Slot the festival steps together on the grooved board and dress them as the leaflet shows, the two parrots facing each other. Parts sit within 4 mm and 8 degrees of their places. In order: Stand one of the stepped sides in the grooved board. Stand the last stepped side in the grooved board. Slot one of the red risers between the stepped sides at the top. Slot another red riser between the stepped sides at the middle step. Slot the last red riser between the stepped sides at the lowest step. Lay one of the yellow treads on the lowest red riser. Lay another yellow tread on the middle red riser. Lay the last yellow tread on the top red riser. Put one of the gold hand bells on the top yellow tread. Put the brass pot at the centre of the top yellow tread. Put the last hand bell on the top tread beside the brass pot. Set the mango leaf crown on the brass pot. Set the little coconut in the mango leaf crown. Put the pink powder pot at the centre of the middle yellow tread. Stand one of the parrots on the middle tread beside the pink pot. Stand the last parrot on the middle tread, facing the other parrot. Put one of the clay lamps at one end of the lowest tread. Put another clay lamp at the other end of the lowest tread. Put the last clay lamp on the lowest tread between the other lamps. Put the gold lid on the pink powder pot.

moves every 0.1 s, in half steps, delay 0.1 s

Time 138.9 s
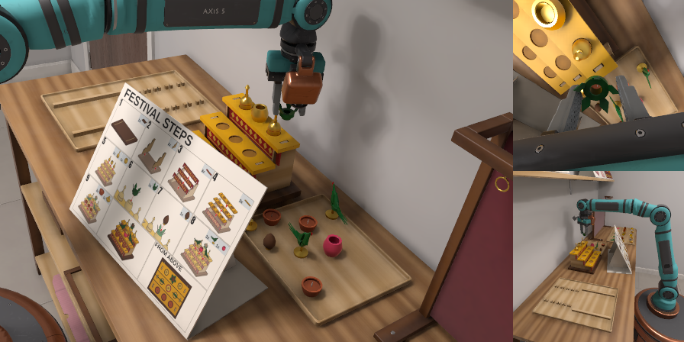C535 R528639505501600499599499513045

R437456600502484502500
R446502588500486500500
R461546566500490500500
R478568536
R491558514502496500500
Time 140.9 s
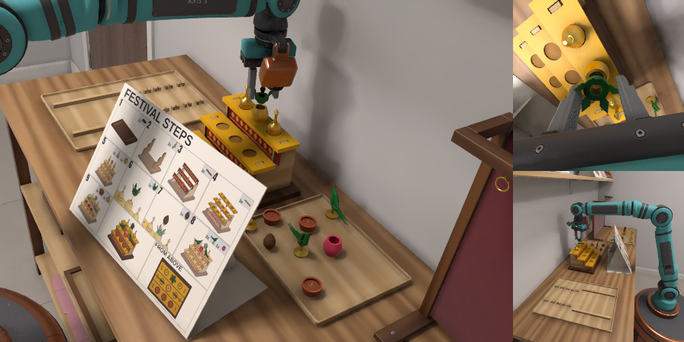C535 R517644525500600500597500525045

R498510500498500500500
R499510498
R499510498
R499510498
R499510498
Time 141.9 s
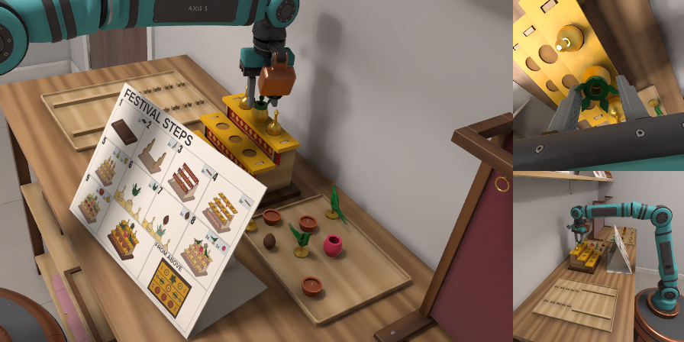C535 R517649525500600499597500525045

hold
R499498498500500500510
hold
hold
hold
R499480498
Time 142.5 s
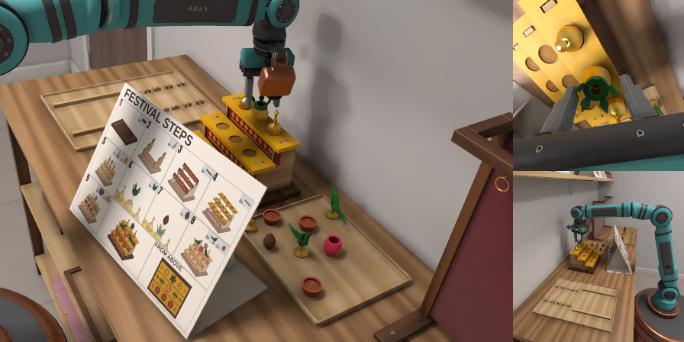C535 R517649525500600499597500525055

R499454498
R501428482
R504418452500498498500
R509440416502494500500
R510482389502494500500
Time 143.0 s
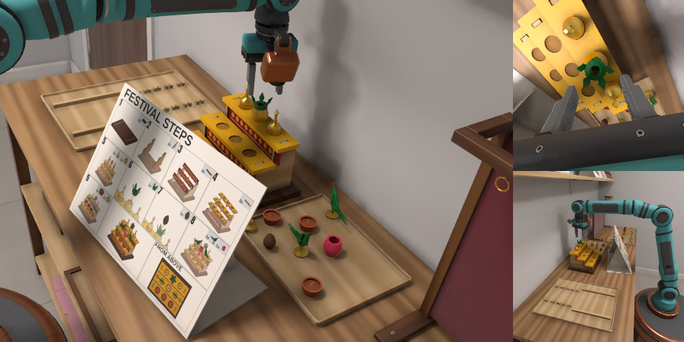C535 R517638521501600499597500525055

R513524375500492500500
R513544371500494500500
R513548368500492500500
R513548368500492500500
R512548368500492500500
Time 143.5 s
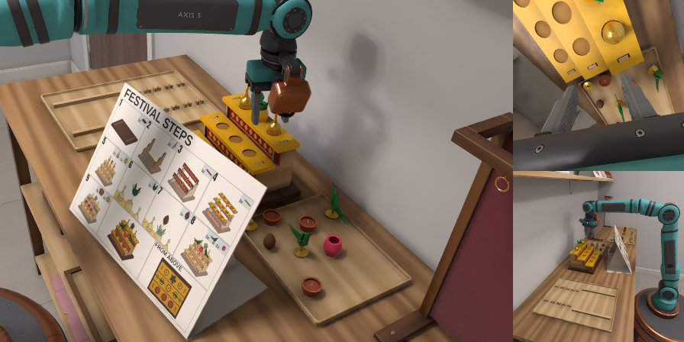C535 R520644494500600500595500531055

R514546370498494499500
R513548371498494499500
R513552373498494499500
R512564385500494500500
R509580407500494500500
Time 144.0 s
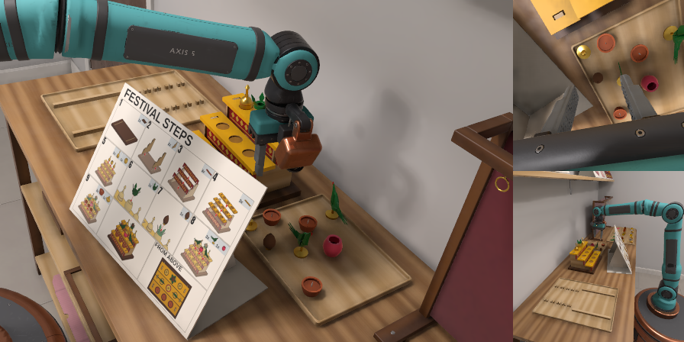C535 R523655466500600500593500536055

R505584438
R503574467
R501548487
R499524497
hold
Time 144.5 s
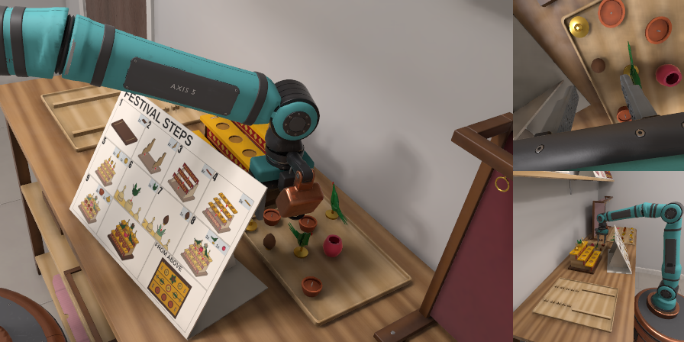C535 R525671455500600500593500538055

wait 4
R497498501
R497498503
hold
hold
hold
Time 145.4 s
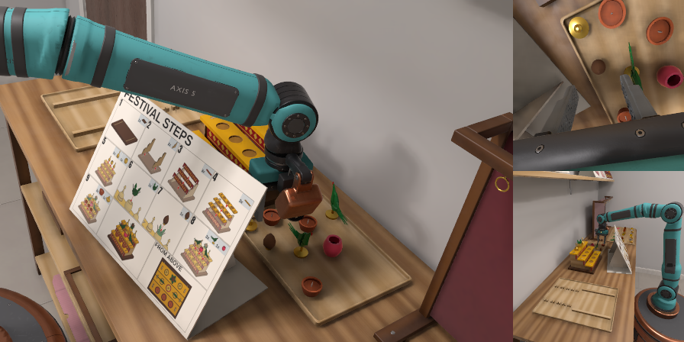C535 R524671456500600500593500538055

R500522500500500500482
R500548500
R500574500
R498580499
R498566499
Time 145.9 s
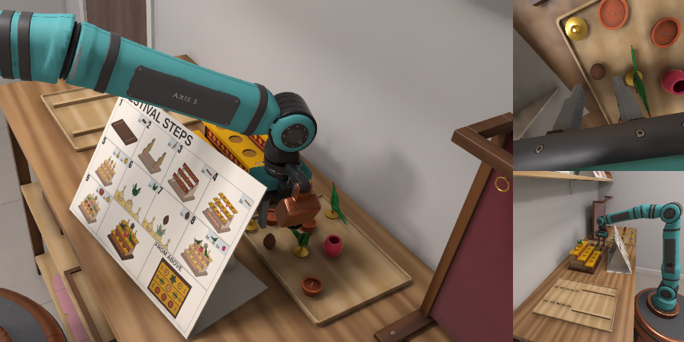C535 R525678456499600500593500538037

R496548498
R498526499
hold
hold
hold
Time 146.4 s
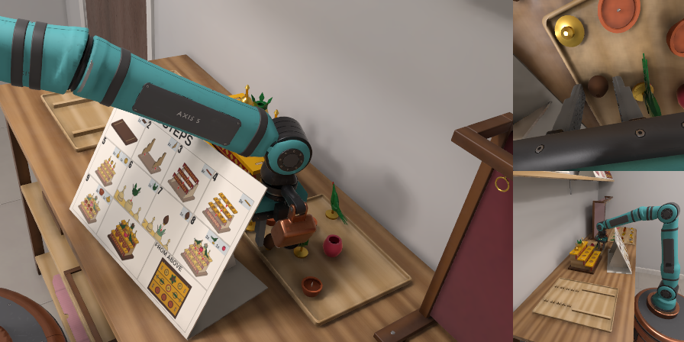C535 R525689456500600500593500538037

R497496501500500500463
hold
hold
hold
R498494499
R498470499
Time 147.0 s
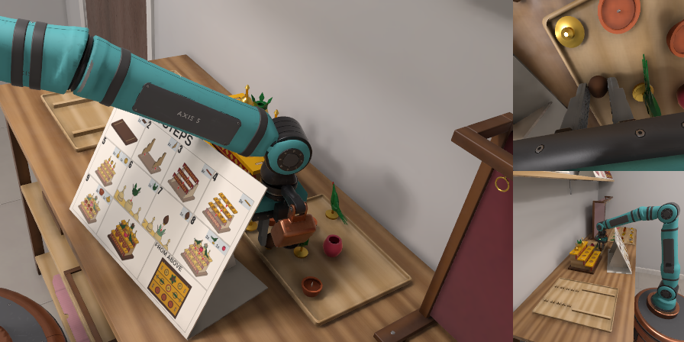C535 R525689456500600500593500538024

R498442499
R498406504
R498384510
R495374528
R493380549500502500500
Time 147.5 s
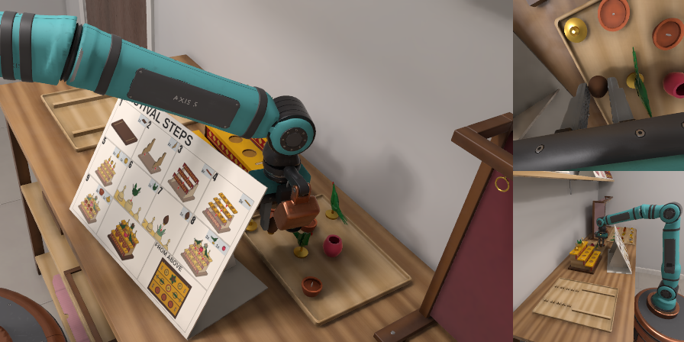C535 R525673457500600500593500538024

R488398577500504500500
R487414596500506500500
R484430612500506500500
R483438618502508501500
R483444622502508501500
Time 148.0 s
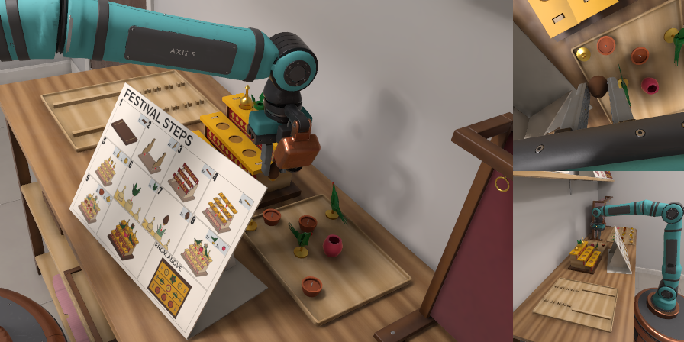C535 R523654473500600499594500535024

R484446622502508501500
R484448621502506501500
R483446621502506501500
R483446620502508501500
R482448620502508501500
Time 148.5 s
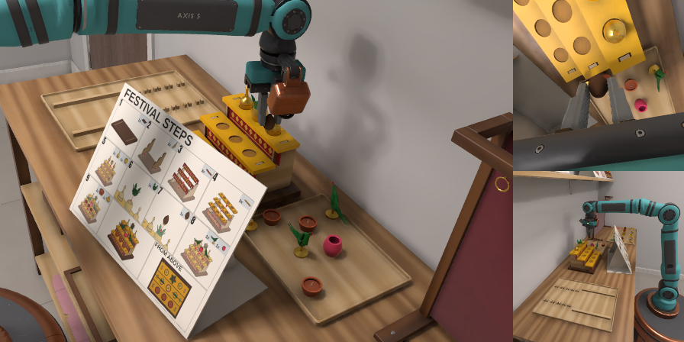C535 R519641502500600500596500529024

R485462614502508501500
R485478604502506501500
R489504572
R492522537
R498524510
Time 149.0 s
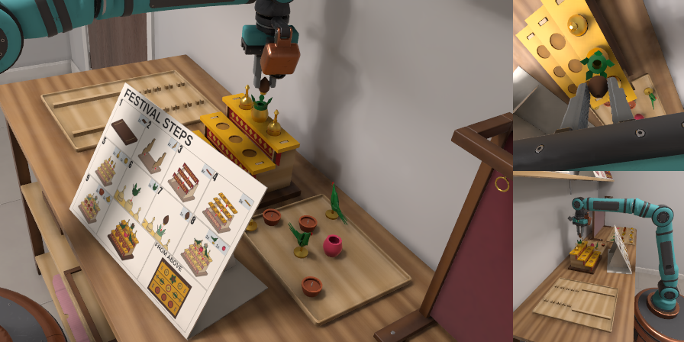C535 R516635524500600500597500525024

hold
hold
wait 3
R499496496
hold
hold
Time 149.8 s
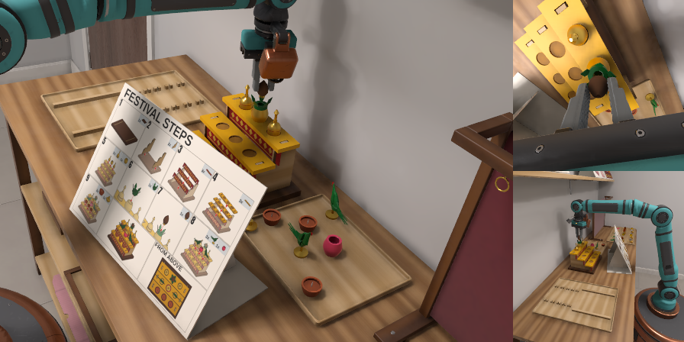C535 R516639525500600500597500525024

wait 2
R497502495
R497506495
R497510495
R499510498
R499510498
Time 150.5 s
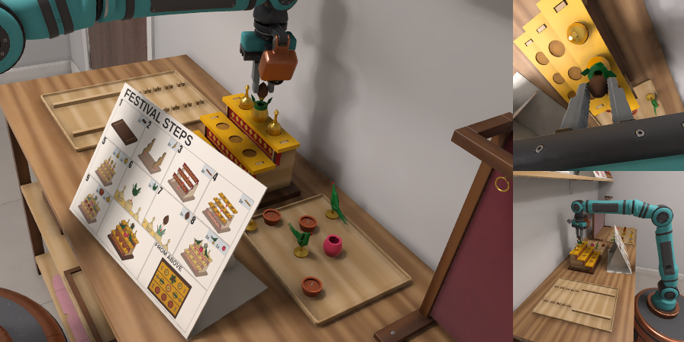C535 R516640524500600500597500525024

R499508498
R499508498
R499508498
R499510498
R499508498
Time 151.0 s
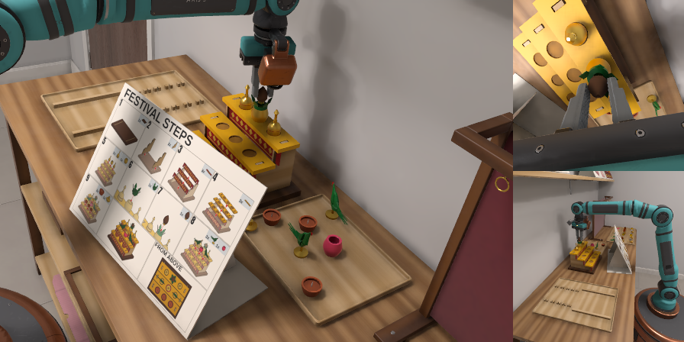C535 R516642524500600500597500525024

R499504498
hold
hold
hold
R499498498500500500510
R499498498500500500504
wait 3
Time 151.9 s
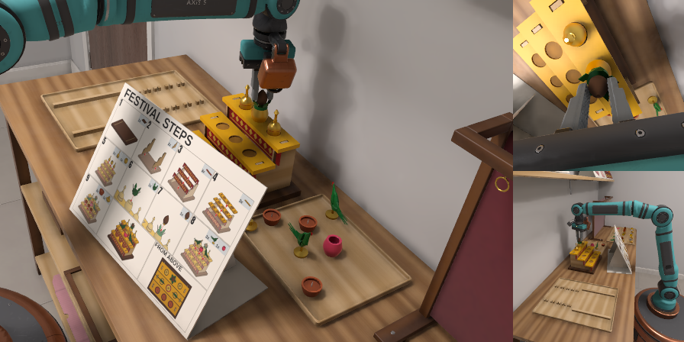C535 R516644524500600500597500525024

hold
R499482498
R499456498
R506434485500506498500
R520424462502514499500
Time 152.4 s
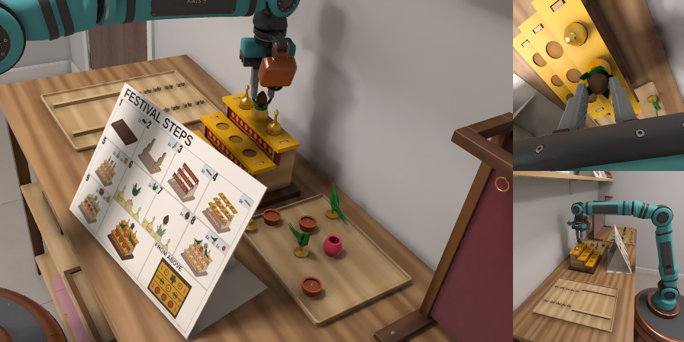C535 R516640524500600500597500524028

R537450435502524499500
R550496415504530499500
R556540404505536497500
R557560401504538497500
R558564398504538496500
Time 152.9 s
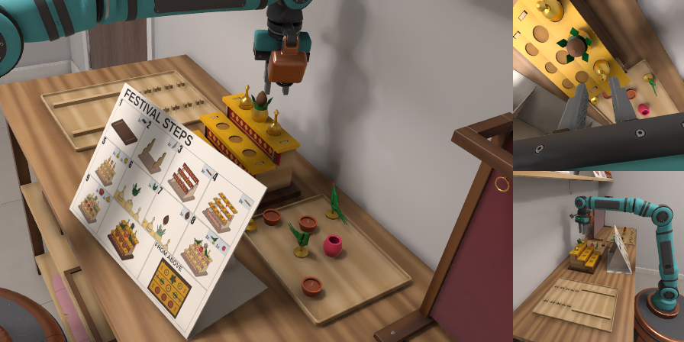C535 R524636512501600502600499508028

R557564401504536496500
R560564399506536498500
R559564402506536497500
R558564400506538499500
R557564402505538497500
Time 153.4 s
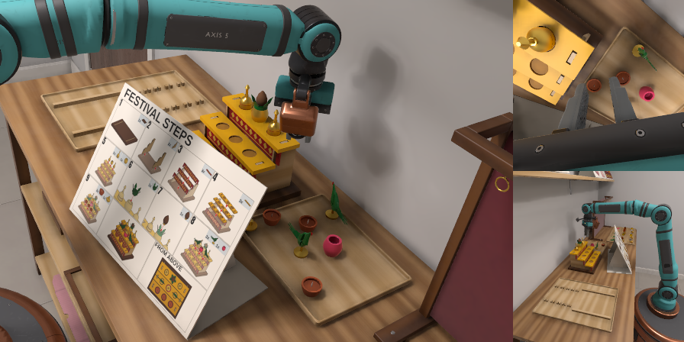C535 R538652488504600507597498477028

R556562402506538498500
R558562402506536498500
R558562403506536500500
R555562406504534500500
R546550421504530500500
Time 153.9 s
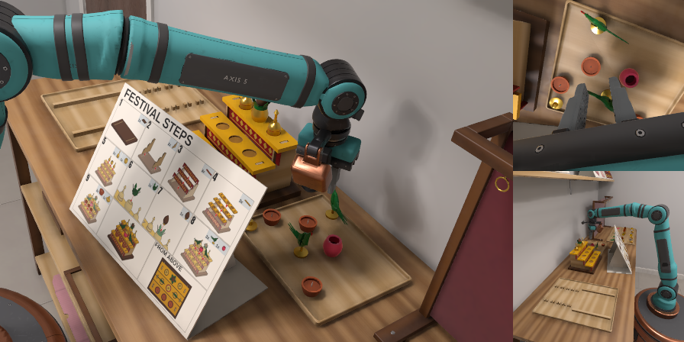C535 R550665469506599510588499453028

R534536440503522498500
R520522465502514499500
R509510481
hold
hold
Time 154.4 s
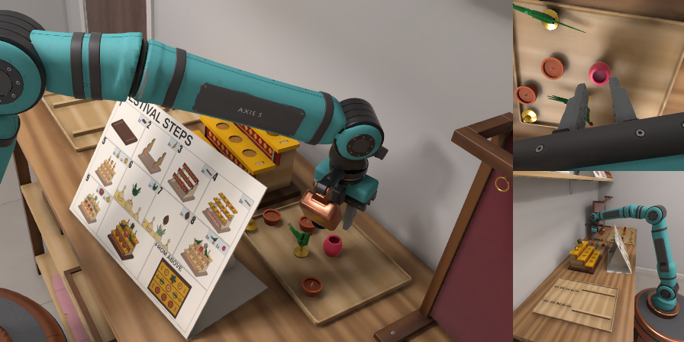C535 R557673456508599511579500439028

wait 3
R497496502
hold
hold
R498498501
hold
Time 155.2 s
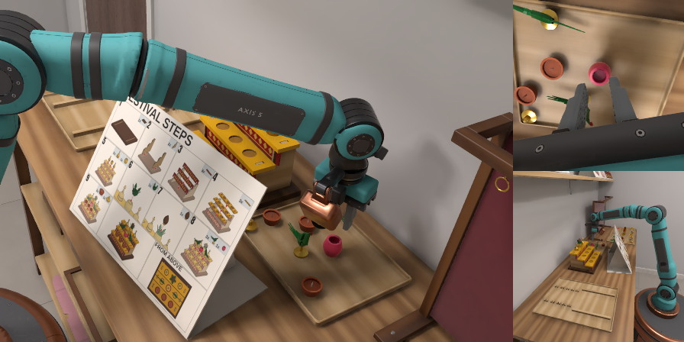C535 R557673457508599511579500439028

hold
R498496501500500500523
hold
hold
hold
R499512498
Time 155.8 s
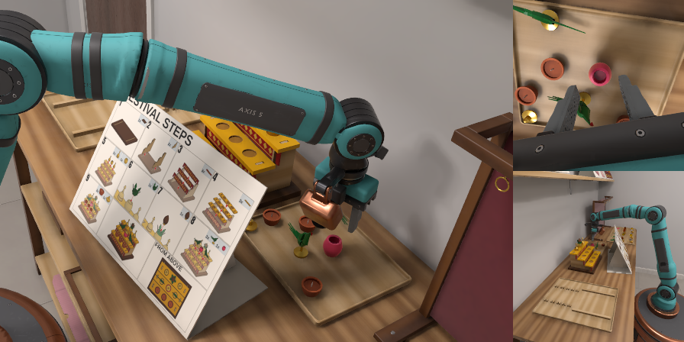C535 R557673457508599511579500439051

R499534498
R499560498
R498576501
R498576501
R498562501
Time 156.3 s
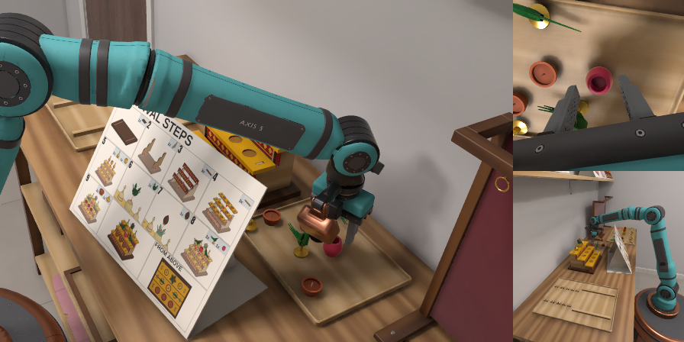C535 R558684457508599511579500439051

R497538500
hold
R497502500
hold
hold
R500498500500500500460
